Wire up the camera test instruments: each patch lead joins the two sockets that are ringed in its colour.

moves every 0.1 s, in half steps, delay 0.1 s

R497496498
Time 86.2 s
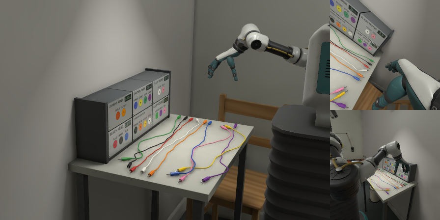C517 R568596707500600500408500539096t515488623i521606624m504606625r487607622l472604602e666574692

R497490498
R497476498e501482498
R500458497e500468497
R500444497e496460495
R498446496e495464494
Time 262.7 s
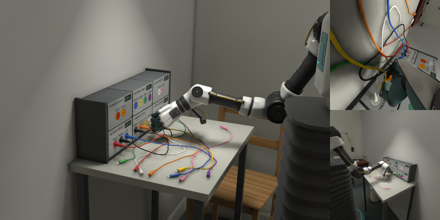C517 R491636653425547547462527412001t517534607i518557609m507545563r489543556l478542551e609603623

R496494502499492494500
R493496502498494496500
R492496504
R493496502
R494496501
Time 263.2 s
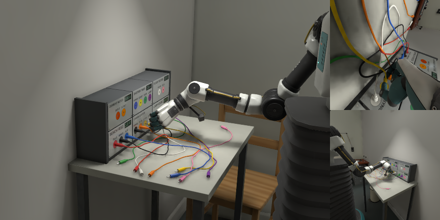C517 R490636654425550543466528410001t517534607i518557609m507545564r489543556l478542551e606601625

R496496499
hold
R498496499500500500500
Rt501506497
Rt501507497i501493496m500500499
Rt501508496i502492495
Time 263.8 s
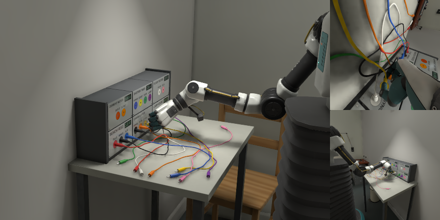C517 R489636654425550543467527410001t517534607i519557609m507545564r489543556l478542551e605601625

R498496499t501512494i502488493
R496494502t502516491i503485490
R494498501
R492498501
R490494503
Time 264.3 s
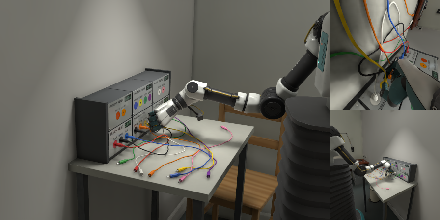C517 R489636654425550543467527410001t516535606i519557608m507545563r489543556l478542551e604600625

hold
hold
hold
R494494501
R493494499
R492494501
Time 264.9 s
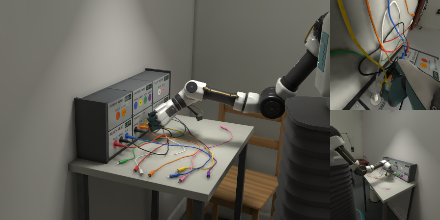C517 R488636654425550543467528410001t517535606i519557608m507545563r489543556l478542551e603600625

R490494500
hold
R492494501
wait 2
R497494498t502515492i502486491m500500501r500500501l500500501
R502494497t502508496i501493495m500499505r500500503l501498502
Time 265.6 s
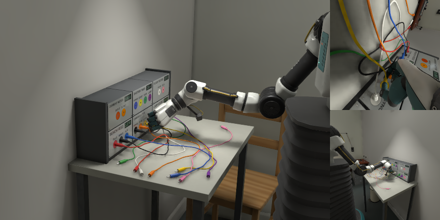C517 R488636654424550543467528410001t517535606i519557609m507545563r489543556l478542551e603600625

R508496493t501500499i499502498m499501507r501496506l501497507
R512498491t501498500i499505499m499499509r500497508l501498507
R524498486t501497500i499505499m500499507
R532498482t501502500i500499500
R529498482t501508497i501493498m500500499r500501500l500500499
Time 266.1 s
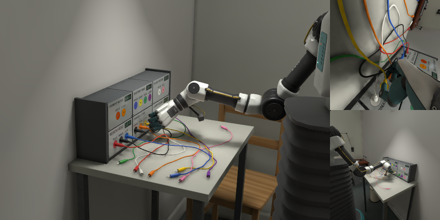C517 R492636652425550543467527410004t518533606i518561607m506543574r490540565l479539559e608602624

R519498489t501512495i502488495m500500497r500500497l501500497
Rt499502501i500497501m500500501r500500501l500500501
Rt499499502i499498502
R501498498t500499500i500499500m500501501r500500502l500500502
Rt501506496i502493496m500500497r500501498l501500498
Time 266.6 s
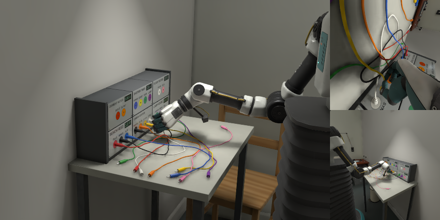C517 R494636651425550543467527410000t518538606i519553607m506543574r490540566l478539559e610604624

R497494500t501510494i502489494r500500497
R494494501m500500497r500500497l501501497
R490494503m500500497r500500497l501501497
R486494505t500510495m500500497r500500497
R482494507m500500497r500500497l500500498
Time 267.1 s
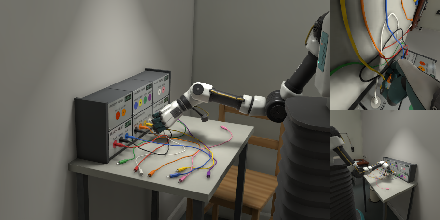C517 R493636652425550543467527410000t518539605i520552607m506543569r490540561l479540555e609603624

R479494507m500500497r500501497l500500498
R479492507m500500497l500500498
R478492508m500500497r500501498l500501498
Rm500501498r500501498
R484494505m500501498l500501499
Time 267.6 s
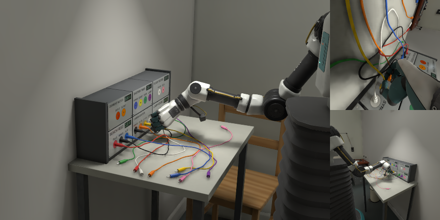C517 R491636652425550543467527410000t519539605i520552606m506544564r490542557l478541552e606602624

Rm500501499r500501499l500501499
Rm500501499
Rr499501499
R490496503t500509496i501492496m500500501r500501500
R498498499t500503499i500499499m500499505r500498502l500499501
R504498498t500496501i499507501m500501507r500498507l501499504
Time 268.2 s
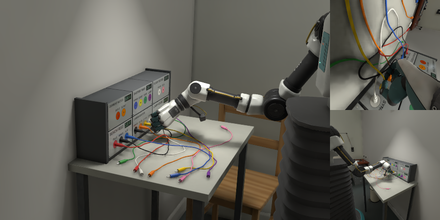C517 R491636652425550543467527410000t518539605i519552606m506545563r490543556l478542551e607602624

R505498496t499494502i498509502m500499506r500499505l501498505
R504496495t499493502i498510502m500500503r500500503
R505490494i499505501m500500502r500500502
R506478492500502500500t500499500i500501500m500500502r500500502l500500502
R513466490497506500500m500500502r500500502
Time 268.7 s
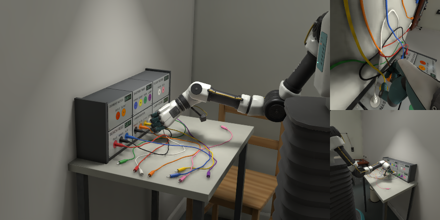C517 R492635652425550543467527410006t517532606i518563608m507544571r490541563l479540556e608603624

R529458489496510502500t500499500i500501500m500500502r500500502l500500502
R549458492492516504500i500501500r500500502l500500502
R572470498489524504500m500500502
R592488505486528505500
R599506509488528506500m500499501r500499501l501499501
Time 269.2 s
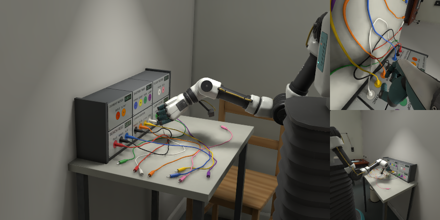C517 R503627651430551550454521414007t517531606i518563608m507544574r490541566l478540559e623607624

R594518510488526506500
R575520508491520505500
R551518506493514502500
R528512504497510500500
R510504500
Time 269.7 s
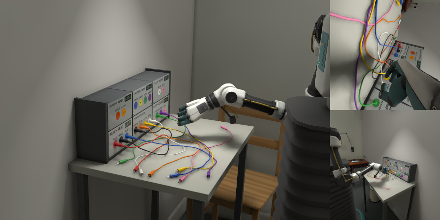C517 R523632654438554557439512422007t517531606i518563608m507543574r490540567l479539560e642609625

hold
hold
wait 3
R497498498
hold
hold
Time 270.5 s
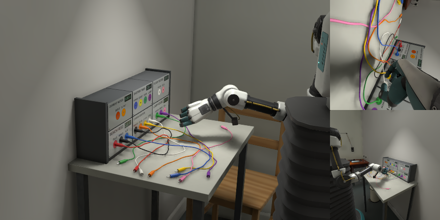C517 R523632654439554558438512423007t517531606i518563608m507543574r490540567l479539560e642609625

hold
hold
B499495500
B497486500
R502498501 B494476500
B492468500
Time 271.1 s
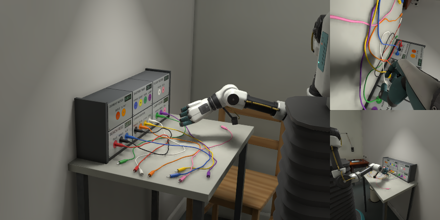C517 R524632658439554558438512423007t517531606i518563608m507543574r490540567l479539560e644609629

B490462500
B490460499
B490461499
B492465500
B493472500
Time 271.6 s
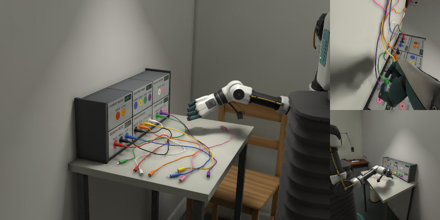C517 R533632678439554558438512423007t517531606i518563608m507543574r490540567l479539560e651609647

B496481500
B498491500
hold
R496498495500500500500
hold
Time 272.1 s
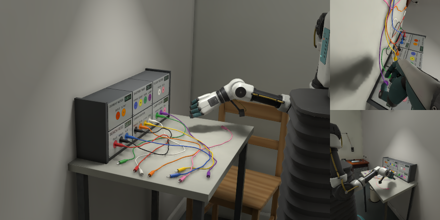C517 R534632681438554558438512423007t517531606i518563608m507543574r490540567l479539560e653609652

hold
hold
hold
hold
hold
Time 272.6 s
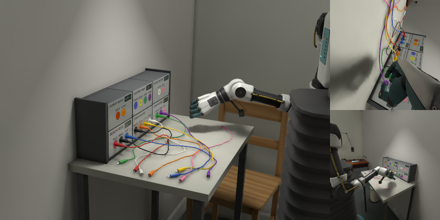C517 R535632682439554558438512423007t517531606i518563608m507543574r490540567l479539560e653609652

R510494497500502500500
R524492498497506500500
R544492499496510502500
R562492498492516504500
R582494498492520504500
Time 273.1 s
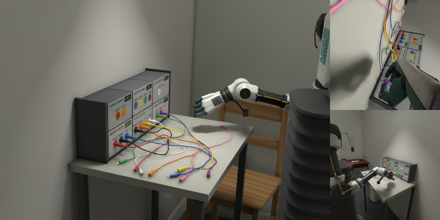C517 R542631682442555560433508427007t517531606i518563608m507543574r490540567l479539560e662608653

R594500497489522504500
R594510497489524504500
R584520497489524504500
R565526497492522504500
R548530497492518504500
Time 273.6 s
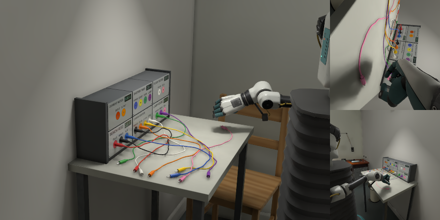C517 R564635682452559565420500441007t517531606i518563608m507543574r490540567l479539560e683602651

R524526498495512504500
R508520499496508502500
R501510498
hold
R498500499
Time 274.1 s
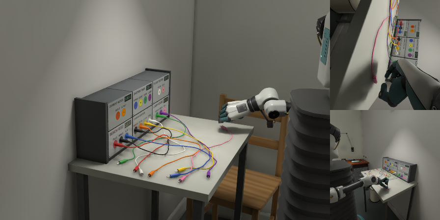C517 R568639682455560566416496446007t517531606i518563608m507543574r490540567l479539560e686602648

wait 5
R496498499
hold
hold
hold
R500504497
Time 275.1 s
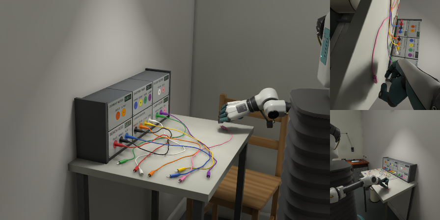C517 R568639682455560566416496446007t517531606i518563608m507543574r490540567l479539560e685602648

R500512497
R500522497
R498526499
R498526499501502498500
R497520498
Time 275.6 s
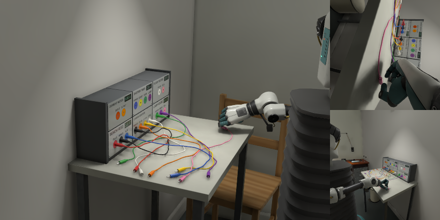C517 R568645682455560566416497446007t517531606i518563608m507543574r490540567l479539560e685603646

R497514498500500500500
R498510499
hold
hold
Rt501504501i501495500
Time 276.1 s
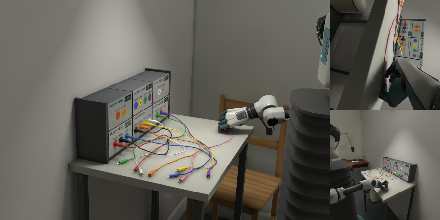C517 R568647682455560566416496446007t517531606i518563608m507543574r490540567l479539560e684604645

hold
Ri501495500
Rt500502500i500495500
Rt501497499i500499499
Rt501500498i500498498m500500499r500500499l500500499
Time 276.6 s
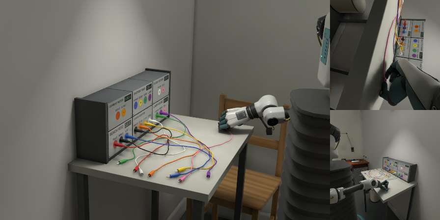C517 R568647682455560566416496446002t517534607i518558608m507543574r490540567l479539560e684604645

Rt501503498i501496497m500500497r500500497l500500497
Rt501505498i501495498l501500497
Rm500500497r500500497
Rt501505498i501494498m500500497r500500497l501501497
Rm500500497r500500497
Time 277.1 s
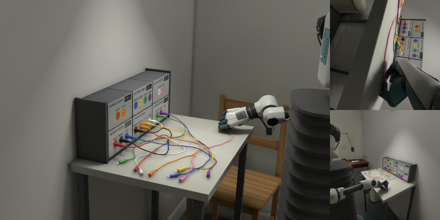C517 R568647682455560566416496446001t517535605i519557607m507543570r490540562l480539556e684604645

Rt501506498m500500497r500500497l500500498
Rm500500497r500500497l500500498
hold
R498498499t501508496i501492496m500500497r500501498l500501498
R498494499t501509496i501491495
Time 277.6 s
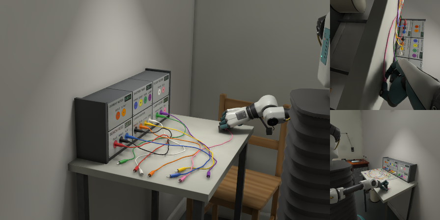C517 R568647682455560566416496446001t517535606i519557608m507543566r491540559l479540553e684604645

R497484500500498500500m500501498r499501498
R496468499500492500500t501506497i501493497m500501498l500501499
R486456502497488500500t501504498i501496498r500501499
R472448506497482500500r500502499
R449448514497478500500
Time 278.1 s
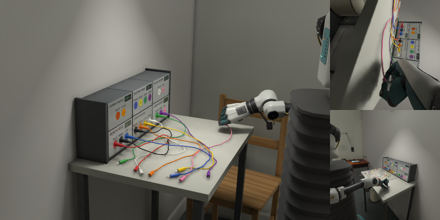C517 R566640683450561562420495440001t517535606i519557608m507544563r490542557l478541551e685601653

R427452522497476500500m500500501
R411462527494476501500
R401468530494476501500i501495498
R397474532494474501500t500506498i501494497
R397478532494474501500t500507497m500501499
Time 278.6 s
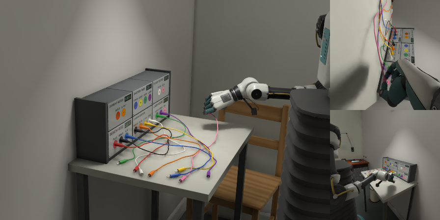C517 R544631689438562548434493425001t517535606i519557608m507544564r490542556l478541551e666599671

R397482532494474501500i501493496
R398488530494474501500t501508496i501492495l500501500
R405496528494476501500t502509496i502491495
R420508522496478502500
R439516516496480502500
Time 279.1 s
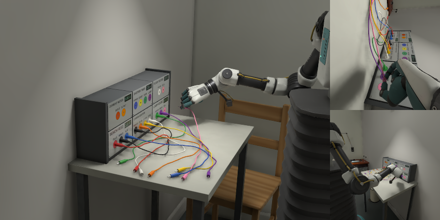C517 R519630697429564531451489413001t518535606i520557608m507545563r490543556l478542551e638596675

R460522512496482502500t501509495
R477522507497486500500
R488518503500490500500t500507496i500492495
R493508499500494500500t500504498i500495497r500501499
R498502499r500501500
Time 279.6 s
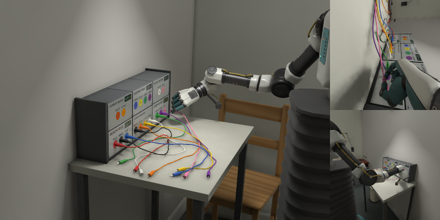C517 R512635698426564522461487409001t517535606i519557608m507545563r490543556l478542551e625593675

hold
Rm500499501
Rl500499500
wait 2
R504494498
R505494496
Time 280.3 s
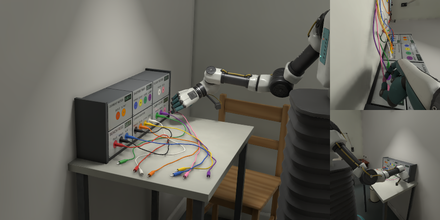C517 R512636698426564522462486409001t517535606i519557608m507544564r490543556l478541551e625593675

hold
hold
hold
R497496500500498500500
R492496504500496503500
R488496506500494503500
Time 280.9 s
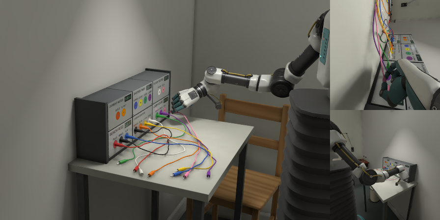C517 R512635699426564521462486408001t517535606i519557608m507544564r490543556l478541551e624592675

R486496505500494503500
R488494503
R489496501
R493496499
R496496499
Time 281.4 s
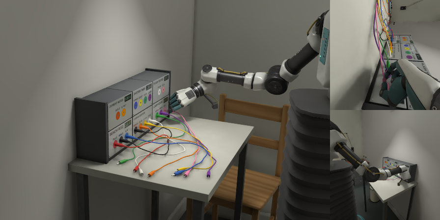C517 R509635700424562519465486407001t517535606i519557608m507544564r490543556l478541551e619590675

R498496499
hold
hold
Rt501506498i501494497
Rt501507497i501493496m500501499
